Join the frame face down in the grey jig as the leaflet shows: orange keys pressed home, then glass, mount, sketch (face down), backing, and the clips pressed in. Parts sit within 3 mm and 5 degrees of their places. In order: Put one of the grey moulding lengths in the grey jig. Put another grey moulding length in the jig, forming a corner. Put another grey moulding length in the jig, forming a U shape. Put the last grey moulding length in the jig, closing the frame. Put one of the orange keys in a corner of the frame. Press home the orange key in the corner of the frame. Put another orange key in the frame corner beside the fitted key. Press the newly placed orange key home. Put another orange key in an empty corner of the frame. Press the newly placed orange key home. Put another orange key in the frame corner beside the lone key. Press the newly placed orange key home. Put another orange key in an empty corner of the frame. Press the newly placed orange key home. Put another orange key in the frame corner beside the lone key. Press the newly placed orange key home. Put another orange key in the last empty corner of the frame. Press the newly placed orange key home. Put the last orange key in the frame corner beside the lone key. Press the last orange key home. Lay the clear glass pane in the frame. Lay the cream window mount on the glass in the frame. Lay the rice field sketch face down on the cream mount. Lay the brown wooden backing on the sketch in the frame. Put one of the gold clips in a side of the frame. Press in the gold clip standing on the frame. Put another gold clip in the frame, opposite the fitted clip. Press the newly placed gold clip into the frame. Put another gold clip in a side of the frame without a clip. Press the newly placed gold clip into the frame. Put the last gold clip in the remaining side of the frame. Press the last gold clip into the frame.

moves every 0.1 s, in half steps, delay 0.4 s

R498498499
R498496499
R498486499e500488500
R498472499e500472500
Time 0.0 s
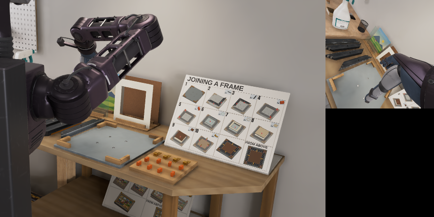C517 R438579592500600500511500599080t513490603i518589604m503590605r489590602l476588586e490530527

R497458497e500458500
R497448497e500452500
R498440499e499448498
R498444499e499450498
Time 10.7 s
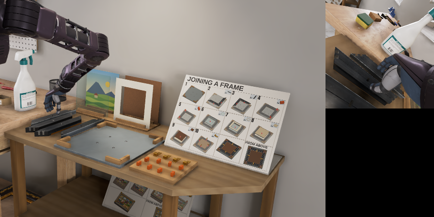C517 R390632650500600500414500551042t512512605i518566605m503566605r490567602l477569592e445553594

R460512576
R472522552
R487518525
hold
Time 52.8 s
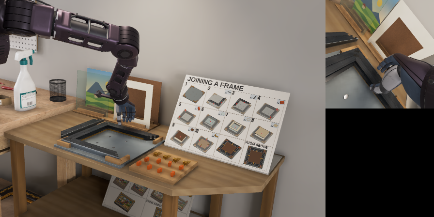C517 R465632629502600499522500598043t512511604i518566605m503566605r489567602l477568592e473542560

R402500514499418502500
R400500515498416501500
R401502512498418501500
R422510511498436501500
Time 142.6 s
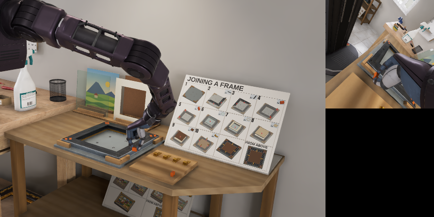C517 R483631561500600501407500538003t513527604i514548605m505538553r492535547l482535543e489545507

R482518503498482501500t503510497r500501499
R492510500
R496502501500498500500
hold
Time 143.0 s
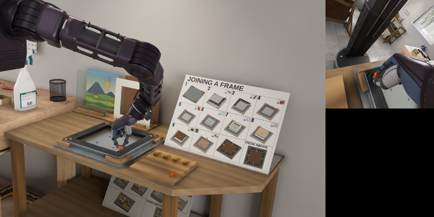C517 R471632565500600501401500486003t513527604i514548605m505538553r492535547l482535543e489548519

Rt500509497i501490496
hold
R500502500500494500500
R501506502500486500500
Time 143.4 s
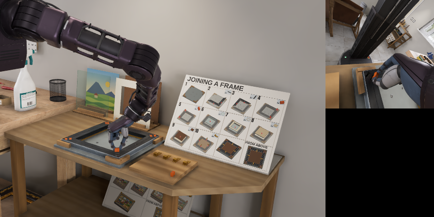C517 R469634565500600500403500478003t515528604i514548605m505538553r492536547l482535542e488550522

R501508502
R498508501
R498508499
R498508501
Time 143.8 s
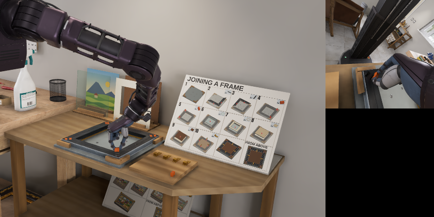C517 R469635565500600500403500476003t514527604i514548605m505538553r492536547l482535542e488550523

hold
hold
hold
Rt499507498i501493497
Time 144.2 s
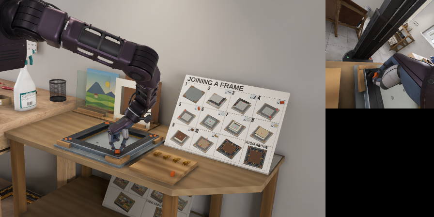C517 R469636565500600500404500471003t514527604i514548605m505538553r492536547l482535542e488551524

Rt500502499i501498499
R498498499t500499500i500501500
Rt500497500i499503500
Rt500495500i499505500
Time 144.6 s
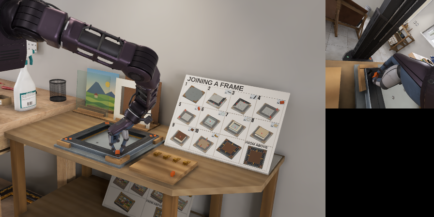C517 R469637566500600500404500471003t514527604i514548605m505538553r492536547l482535542e487552525

Rt499491500i499511500m500499504r500499503l500499503
Rt499494501
Ri500506501m500499506r500499506l500498505
Rm500500505r500499503l500499502
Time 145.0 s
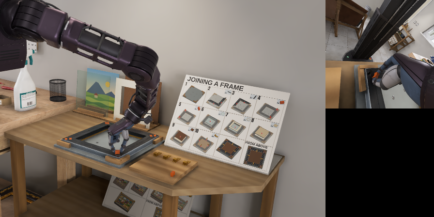C517 R469637565500600500404500471006t514525604i513550605m505538553r492536547l482535542e488551525

R498498501m500500505l500500501
R498494501499498498500m500500503r500500502l500500501
R505486503503500491500r500500503
R514482506505500482500m500500501r500500502
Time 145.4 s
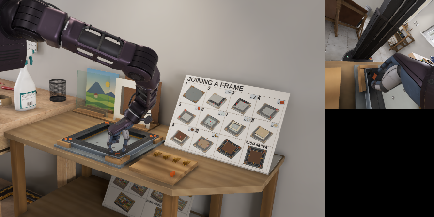C517 R469637565500600500404500471018t513518604i513560605m505537557r492535550l482534546e488551525

R519488507508500477500r500500502l501500502
R518500505508500477500
R511512503506500484500
R502520501
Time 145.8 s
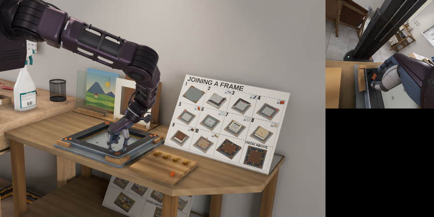C517 R470636566502600500404502471018t513518605i513561606m505536562r492534554l481533548e488551524

R498522501
R500524500
R502524501i499503501
R505518503
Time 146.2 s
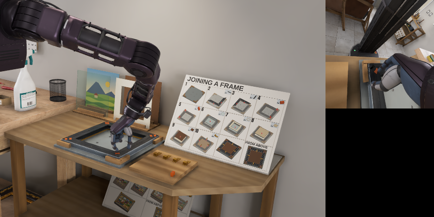C517 R474635567516599505406517472018t513518605i513561606m505536562r492534555l482533549e489548522

R507500502499500498500i499506502
R507484504i499508502
R503484503i499507501
Ri500502500
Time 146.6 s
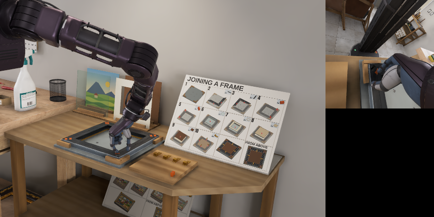C517 R473637567516599505406517472016t513518605i513556604m505536562r492534556l482533550e488549523

R496494499i500498500
hold
hold
hold
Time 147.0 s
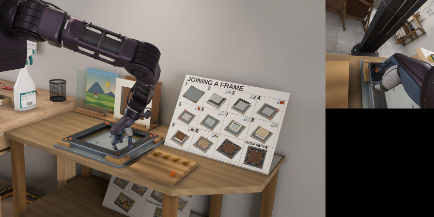C517 R474635567516599505406517472019t513518605i512563606m505536562r492534556l482533550e489548522

hold
R498500499
hold
hold
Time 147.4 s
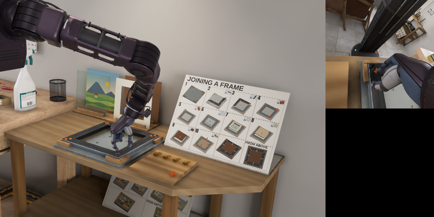C517 R474635567517598505406517471018t513518605i512561606m505536562r492534556l482533550e489548522

hold
R514490490501522502500
R529482479499544502500
R542484467499564504500
R549492462500574506500
R553498461502580506500
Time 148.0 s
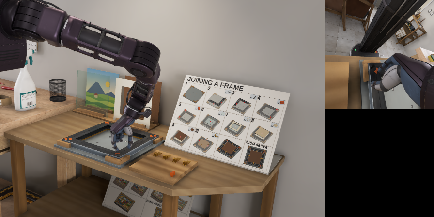C517 R474635567517598505406517471018t513518605i512561606m505536562r492534556l482533550e489548522

R555500461502580506500
R555500461504580505500
R553498461504578505500
R553498461503578503500
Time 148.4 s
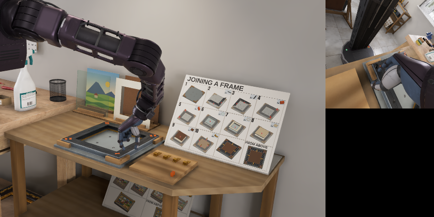C517 R481632561514599499401514509018t513518605i512561606m505536562r492534556l482533550e489545512

R553498461505578503500
R555500459505580503500
R555500459507580502500
R553498459506580500500
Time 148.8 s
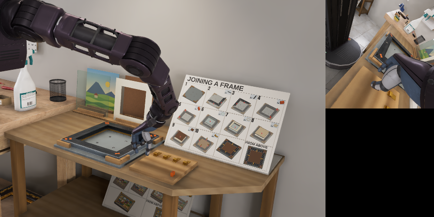C517 R492632553508600494420510559018t513518605i512561606m505536562r492534556l482533550e488542501

R553498459506580500500
R555498459506582500500
R555502461508582498500
R541512469506562498500
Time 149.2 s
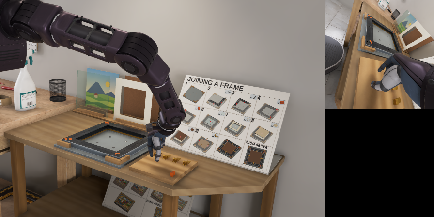C517 R503632545502600495462506592018t513518605i512561606m505536562r492534556l482533550e486539492

R523520481502540499500
R509516495
hold
hold
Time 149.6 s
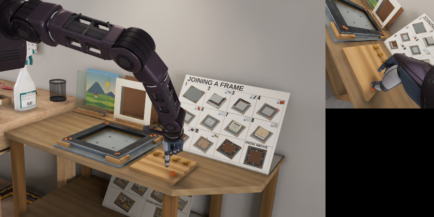C517 R514632537500600499517501599018t513518605i512561606m505536562r492534556l482533550e484536486

hold
hold
hold
hold
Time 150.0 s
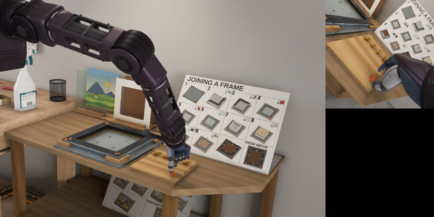C517 R518635534500600500534500594018t513518605i512561606m505536562r492534556l482533550e484537486

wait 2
R499508502500504500500t499506500i500492500
R499518502500506500500
R496524501t500506500i501492499
R498520501t500505500i501492500
Rt501505500i501494500
Rt500503500
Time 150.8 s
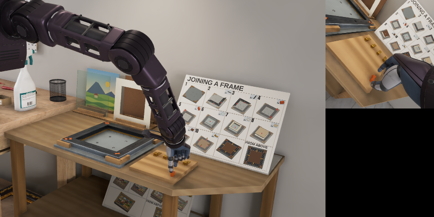C517 R518636535500600500534500594016t513519605i512560606m505536562r492534556l482533550e484538486

R498500501t501505498i501495497
Rt501509497i501490496m500500498r500500498l500500499
Rt501513496i502487495m500500497l500500498
Ri502488496r500500497
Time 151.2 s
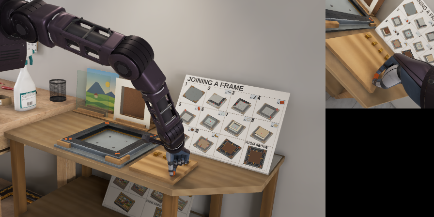C517 R518639535500600500536500593006t512525605i513551606m505536562r492534556l482533550e484541487

Rt501513496m500500497l501500498
Rr500500498l501500498
Rm500500497r500500498
hold
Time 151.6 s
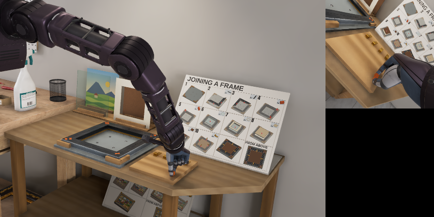C517 R518640535500600500536500593005t513526604i513549605m505537561r492534554l482533549e484541487

Rt502510497m500500497r500500498l500500498
R496484501
R494458502499496498500
R484448509499482498500m500501498r500501498l500501499
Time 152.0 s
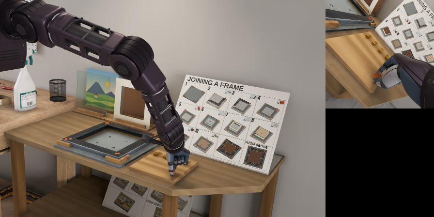C517 R518640535500600500536500593002t512528604i514548605m505537557r492534552l483533546e484541487

R466460518500458500500
R448482528501438502500
R441494532501426502500
R439500533500422500500r499501499l500501499
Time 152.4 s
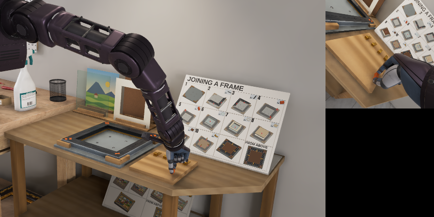C517 R518636535500600500535500594002t513528604i514548605m505537555r492534550l483533544e484538486

R437500535498420501500
R437498535498420501500
R437498535500422500500
R439498535500422500500e512518540
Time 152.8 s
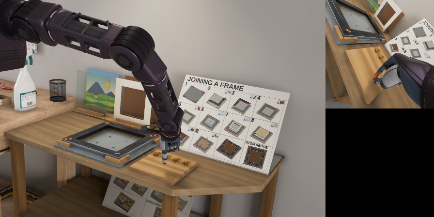C517 R509631539500600500500500600002t513528604i514548605m505538553r492535548l482534544e484535486

R439500535501422502500e511518545
R439500535499422502500e510520549
R437500533498422501500e512522555
R437498535500422500500e511518557
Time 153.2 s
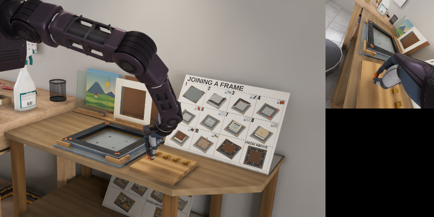C517 R497631546501600500449500586002t513528604i514548605m505538553r491536547l482535543e486539491

R437498535500422500500e507522558
R437500535500422500500e504524563
R439502533500424500500
R450508527498436501500
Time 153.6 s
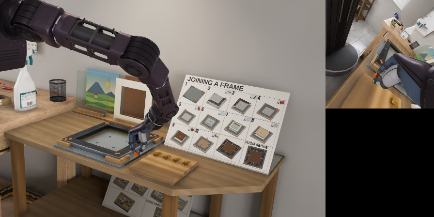C517 R486631552500600500412500548002t513528604i514548605m505538553r491536547l482535543e488542500

R468516518498460501500
R483518507500482500500
hold
R498502499
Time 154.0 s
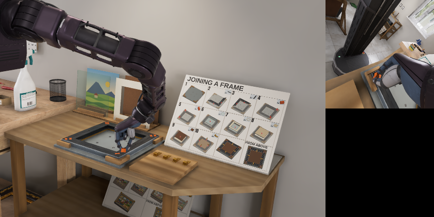C517 R474632559500600501400500496002t513528604i514548605m505538553r491536547l482535543e489547512

hold
hold
hold
R500504500
